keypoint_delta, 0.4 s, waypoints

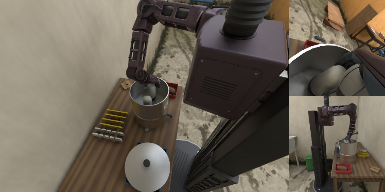R -7 584 543, 0 100 0, 80 0 61, 55, tips 13 5 105, 17 73 106, 3 74 106, -10 74 102, -22 73 92. Base. Camera 810, -6 77 63, 100 8 0

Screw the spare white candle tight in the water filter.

R500500498538500484460500516t500505500i500494500m500493500r500491500l500493500
